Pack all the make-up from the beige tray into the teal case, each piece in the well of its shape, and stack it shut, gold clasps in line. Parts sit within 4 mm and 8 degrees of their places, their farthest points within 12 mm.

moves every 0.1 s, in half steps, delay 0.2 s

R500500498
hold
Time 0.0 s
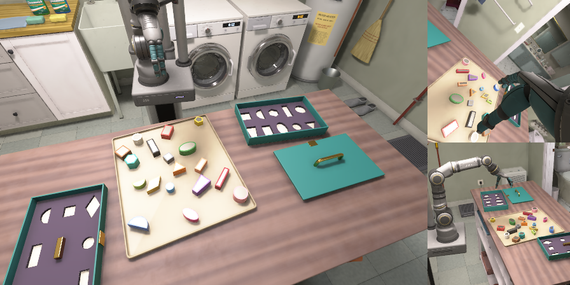C549 R465576384500600500517500401081t513490603i520589604m505590605e430544481

Ri501500500
Rm501500500
Ri502500500m502500500
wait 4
R497500497i500499500
R490508492t500506501i500491501m500494500
R479520483t500511501i500486501m500488500
R461540469t500512501i500487500m500488500
R445556454t500512500i500488500m500488500
R431572441500498500500t500511500i500488500m500488500
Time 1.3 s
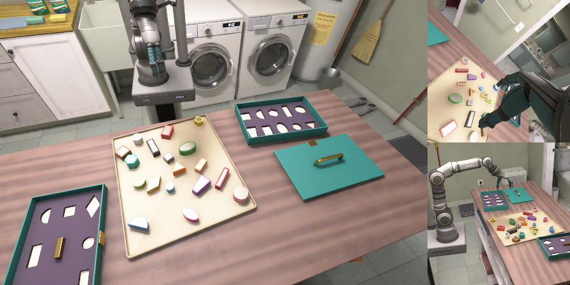C549 R461580381500600500517500402062t513501605i520574605m505578605e430544481

R421580433t500512500i500495500m500488500
R416586430500496500500t500505500i500495500m500495500
R414586429t500504500m500495500
R414586429t500499500i501500500m500499500
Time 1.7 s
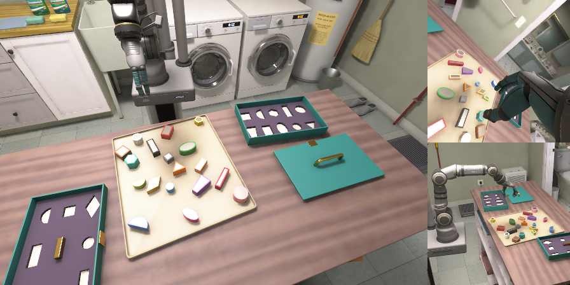C549 R449593371500600500519500402041t513512605i520565605m505566605e430544474

R414586427500498500500t500505499i500498499m500496499
R414586427t500502500i500499500m500499500
R414586427t500504500i500497500m500498500
R412584427498498500500t500509499i499495500m500495499
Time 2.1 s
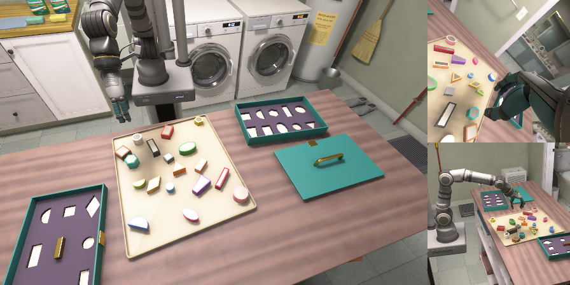C549 R437605360500600501520501402036t513515604i520563605m505563605e430546462

R412582427t499500500i500501500m500501500
R412582427498496500500t500498500m500502500
R412582427
R413580425i500501500
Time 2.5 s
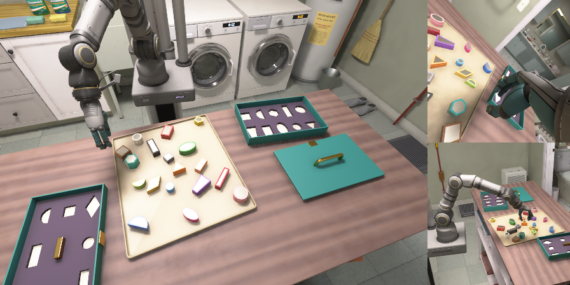C549 R422619348500600500521500402033t512517604i520563605m505563605e427552448

R414578427500498500500t500499500
R416572430
R422564437500498500500
R437550448498498500500
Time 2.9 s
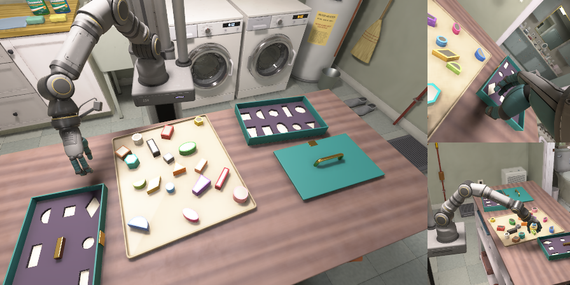C549 R408632336500600501523501403036t513515604i520564605m505564605e419564433

R455534462
R476518479
R489508490
hold
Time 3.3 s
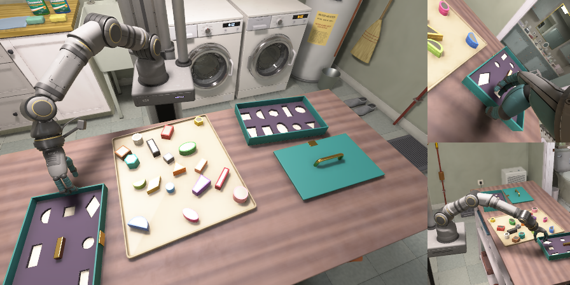C549 R399639329500600501524501403036t513515604i520564605m505564605e414574426

hold
R500498500
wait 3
R500498500
hold
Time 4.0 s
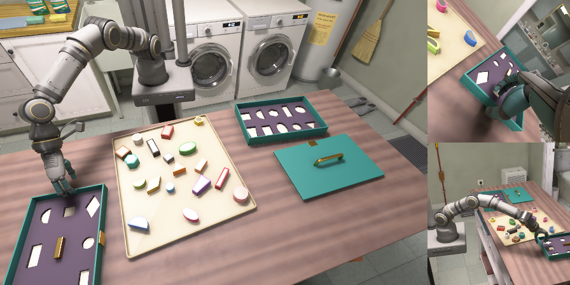C549 R399639329500600500524500403036t513515604i520564605m505564605e414575426

hold
R498506500
R499514502
R499526502
R500534502
R500534502
R500528500
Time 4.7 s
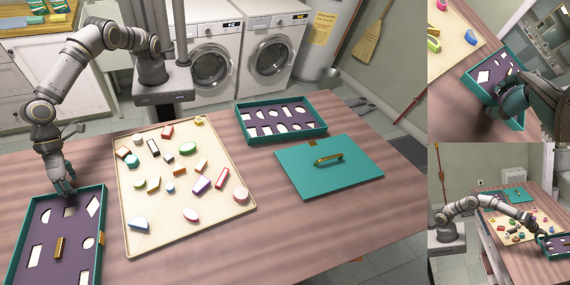C549 R398642329500600500524500403036t513515604i520564605m505564605e413575425

R500516500
hold
hold
hold
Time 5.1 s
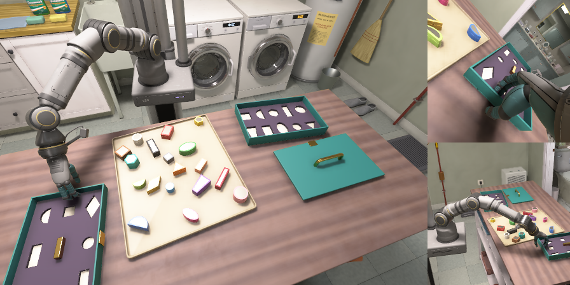C549 R398646329500600500524500403036t513515604i520564605m505564605e413577425

R497498505
R497498511
R495498522
R496498532
R497500544
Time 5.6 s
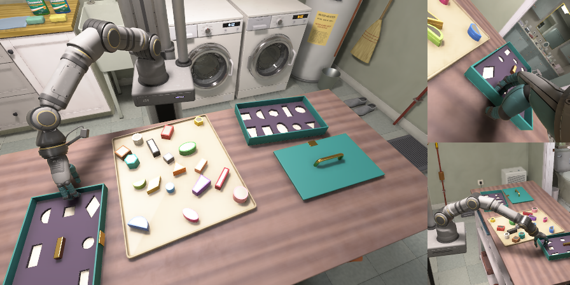C549 R398646330500600500524500403036t513515604i520564605m505564605e413575426

R495500553
R492500560
R492500560
R491500554i500499500
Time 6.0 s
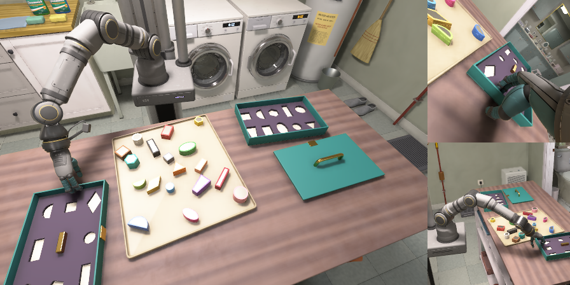C549 R397646337500600500523500403036t513515604i520564605m505564605e412568431

R493500547
R496500534
R496500526m500499500
Ri500499500
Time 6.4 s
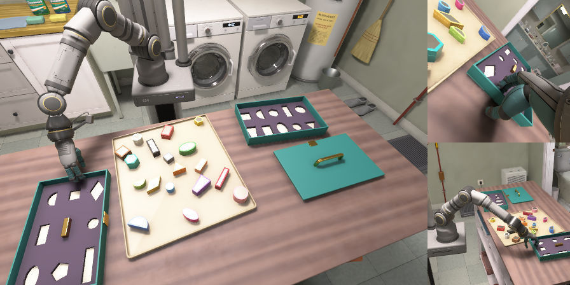C549 R396646346500600500523500403036t513515604i520564605m505564605e411563437

hold
hold
Ri500499500
hold
